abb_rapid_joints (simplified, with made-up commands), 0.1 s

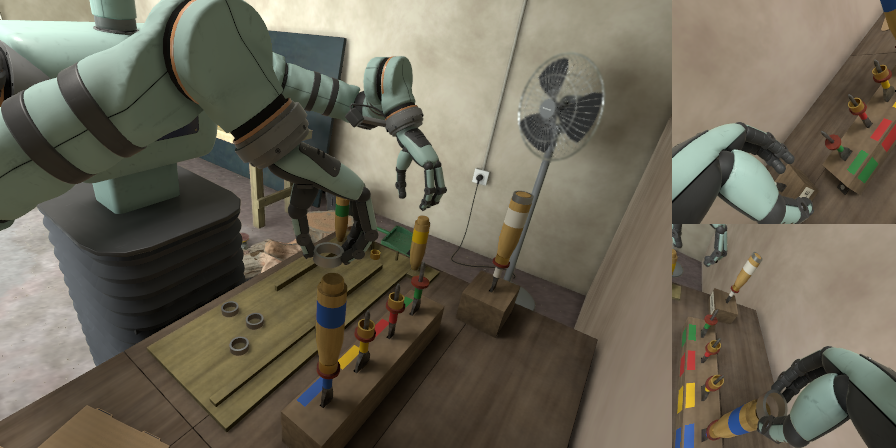R joints 76 39 -38 91 95 -99 46, 572 -64 284, 0 -1 -100, 76 65 -1, 24, tips 13 19 104, 20 56 105, 5 56 106. L joints 48 61 -25 118 85 -101 73, 512 234 223, 2 -2 -100, -99 17 -2, 37, tips 13 -14 104, 20 -64 106, 5 -64 105. Torso joints 252. Base. Camera 775 -315 491, -54 69 -48, 77 64 5
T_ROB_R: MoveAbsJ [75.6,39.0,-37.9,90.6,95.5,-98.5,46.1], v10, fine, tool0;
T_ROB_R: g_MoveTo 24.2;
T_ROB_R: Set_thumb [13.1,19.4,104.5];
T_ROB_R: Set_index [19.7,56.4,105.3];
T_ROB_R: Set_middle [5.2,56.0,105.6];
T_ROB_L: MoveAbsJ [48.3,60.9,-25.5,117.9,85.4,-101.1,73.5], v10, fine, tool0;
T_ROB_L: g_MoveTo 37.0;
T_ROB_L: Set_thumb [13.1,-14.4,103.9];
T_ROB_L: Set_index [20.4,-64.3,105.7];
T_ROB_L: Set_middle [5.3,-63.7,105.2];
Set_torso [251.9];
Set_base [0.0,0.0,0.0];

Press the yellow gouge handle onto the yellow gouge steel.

T_ROB_R: MoveAbsJ [74.5,38.2,-38.0,89.8,93.0,-97.0,44.5], v80, fine, tool0;
T_ROB_R: g_MoveTo 9.4;
T_ROB_R: Set_thumb [14.0,36.0,100.5];
T_ROB_R: Set_index [18.9,50.0,104.0];
T_ROB_R: Set_middle [5.0,47.4,102.5];
T_ROB_L: MoveAbsJ [37.0,66.5,-17.7,117.9,84.9,-93.1,62.9], v500, fine, tool0;
T_ROB_L: Set_thumb [13.2,-14.4,104.0];
T_ROB_L: Set_index [20.4,-64.5,105.7];
T_ROB_L: Set_middle [5.2,-63.5,105.2];
Set_torso [250.8];
